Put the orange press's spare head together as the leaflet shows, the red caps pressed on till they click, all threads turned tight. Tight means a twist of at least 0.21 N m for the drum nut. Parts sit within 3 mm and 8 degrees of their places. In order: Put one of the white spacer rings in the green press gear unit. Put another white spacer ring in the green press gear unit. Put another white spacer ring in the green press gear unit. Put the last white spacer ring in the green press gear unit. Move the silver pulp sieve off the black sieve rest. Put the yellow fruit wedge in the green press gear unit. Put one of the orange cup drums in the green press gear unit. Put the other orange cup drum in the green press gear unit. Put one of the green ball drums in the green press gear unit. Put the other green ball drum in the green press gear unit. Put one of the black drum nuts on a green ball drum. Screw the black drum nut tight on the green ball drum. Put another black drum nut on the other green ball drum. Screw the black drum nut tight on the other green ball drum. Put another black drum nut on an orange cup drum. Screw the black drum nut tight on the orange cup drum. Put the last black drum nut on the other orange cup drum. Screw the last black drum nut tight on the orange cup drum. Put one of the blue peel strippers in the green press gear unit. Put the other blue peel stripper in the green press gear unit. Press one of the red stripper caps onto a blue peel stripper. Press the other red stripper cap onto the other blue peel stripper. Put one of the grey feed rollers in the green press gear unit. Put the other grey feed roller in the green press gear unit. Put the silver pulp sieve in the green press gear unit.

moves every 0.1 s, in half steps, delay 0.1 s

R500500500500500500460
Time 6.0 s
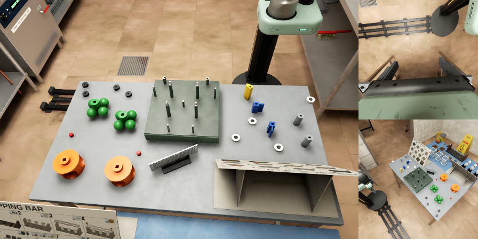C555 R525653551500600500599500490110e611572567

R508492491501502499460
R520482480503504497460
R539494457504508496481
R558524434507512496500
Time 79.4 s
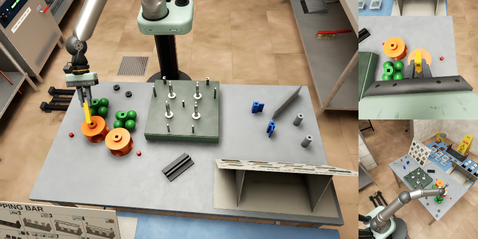C555 R392687403501578437400499498017e430609515

hold
hold
hold
R501496501
R501482501e499480501
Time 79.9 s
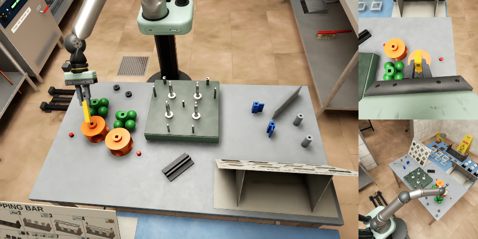C555 R392686403501578437400499498017e431608516

R500466500e497464500
R499460499e499460499
R500470500e500468500
R500482500e500480500
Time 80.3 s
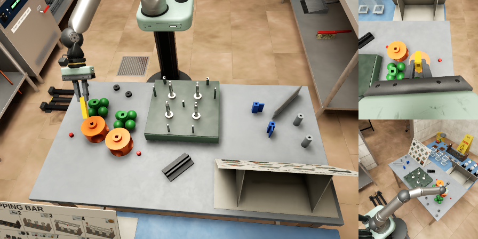C555 R392679403501578437400499498017e430602516

R500494500499500499500e500492500
R500500500
hold
hold
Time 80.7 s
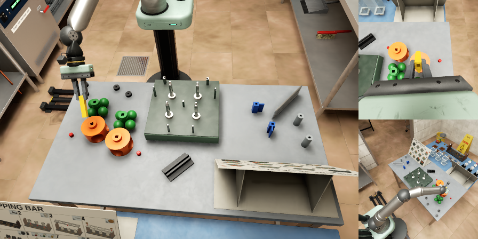C555 R392677403501577436400500498017e430599516

R503496500
R510482501503494506500
R524468504504484513500
R548472505507466527500
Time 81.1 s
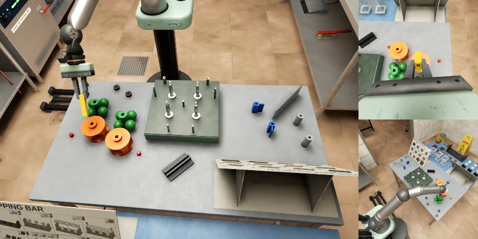C555 R394675404501578437400497495017e431599516

R569488509513450538500
R582496510515440542500
R584492512515436542500
R584490512515436539500
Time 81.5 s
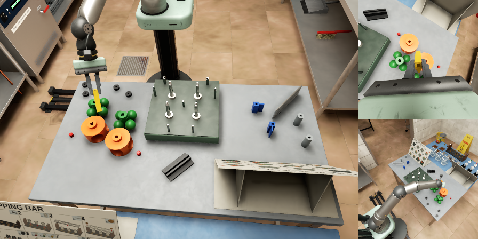C555 R412671406501585447419470450017e441594518

R585492510517436537500
R585492510516434535500
R584492512516434532500
R584490512516432532500
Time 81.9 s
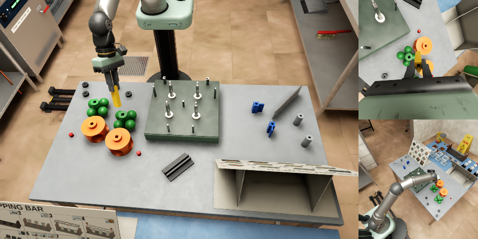C555 R428670408501590457457461418017e447593518

R584492512516430529500
R585492513516430527500
R584490512516430524500
R585490510516428521500
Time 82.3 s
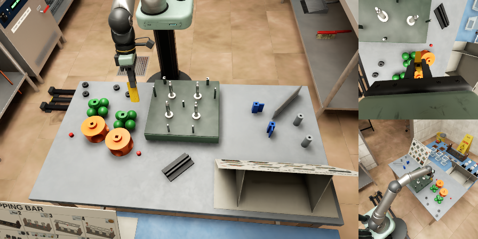C555 R449667410500595470521471407017e455595517

R584492512517428520500
R584492512517428517500
R584492512516428515500
R582496510516426513500
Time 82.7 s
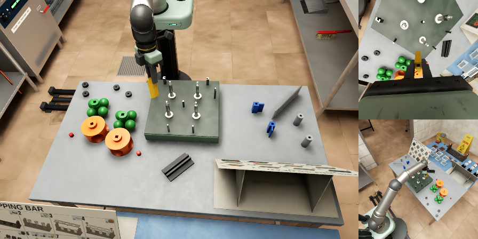C555 R468666413500599483571488431017e460601513

R584506512516426510500
R581538512516428507500
R577568510514434505500
R554574508511452503500
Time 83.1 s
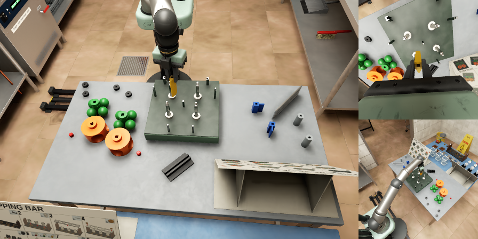C555 R486673415500600495597499478017e467612507

R530562504507472501500
R510536501
R504514499
R501502501499500499500
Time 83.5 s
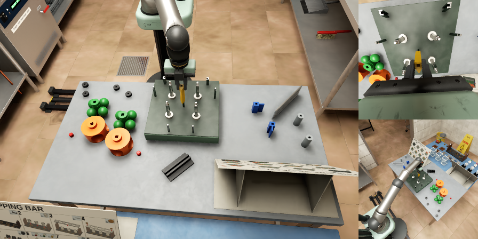C555 R490682416500600498599500490017e469617504

hold
R500500500500500500500
hold
hold
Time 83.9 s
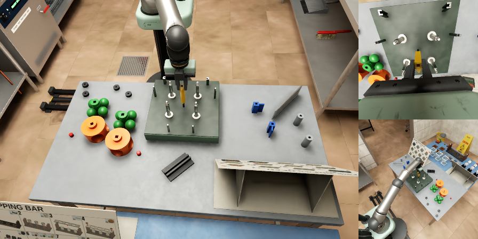C555 R490682416500600498600499490017e469617505

hold
R499506499
R499512499
R500516500
R500516500
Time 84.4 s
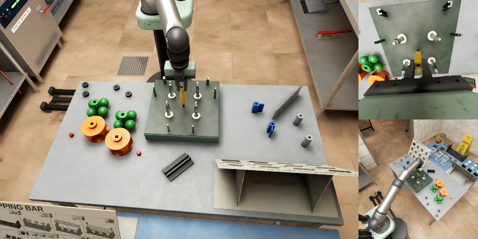C555 R490685416500600498600500490017e469617504

R500510500
hold
hold
R500520500
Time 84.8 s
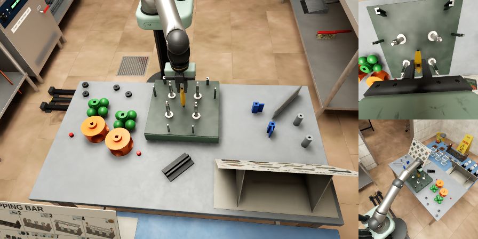C555 R490686416500600498600500490017e469618504

R500538500
R500540500
R500526500
R500514500
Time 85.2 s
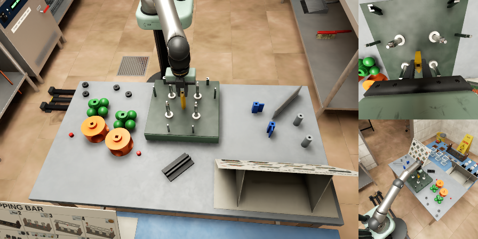C555 R490693416500600498600500490017e469619503

hold
R500500500
hold
R500500500500500500521
hold
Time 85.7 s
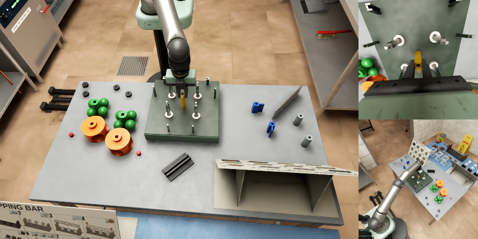C555 R490694416500600498600500490017e469620503

hold
hold
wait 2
R496472499
R486448497499500501520
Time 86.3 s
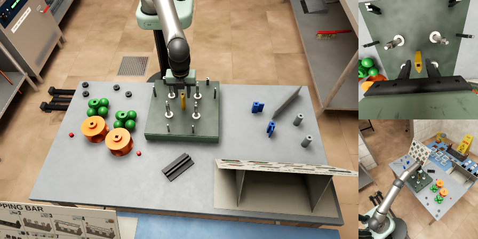C555 R490694416500600498600500490038e469620503

R449448489493500502500
R408464480486500500500
R384480473482500502500
R382492475482500502500
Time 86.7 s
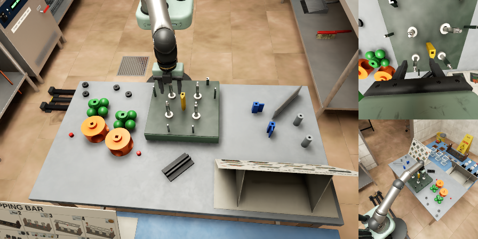C555 R475684412499600490600500490058e463612506

R382506475482500502500
R379518475482500502500
R382528475482500502500
R384532473482500502500
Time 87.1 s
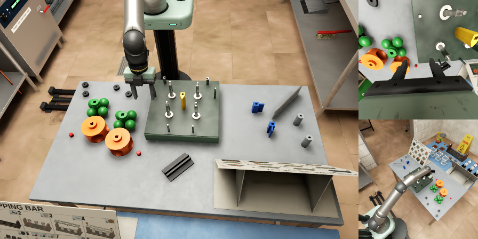C555 R449686407498597477600500490058e451606508

R385534475482500502500
R384534476482500502500
R384536476482500502500
R382534475482500502500
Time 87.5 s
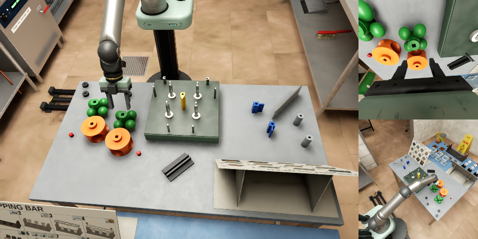C555 R423694402497593464600500490058e438609508

R385534475482500502500
R392532476483502503500
R412524481486502503500
R438518487489500500500
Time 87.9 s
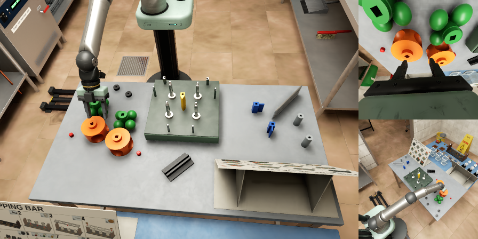C555 R399701397495588452599500490058e424617507

R466510492
R486504497497500500500
R500500500499500501500
R500498500
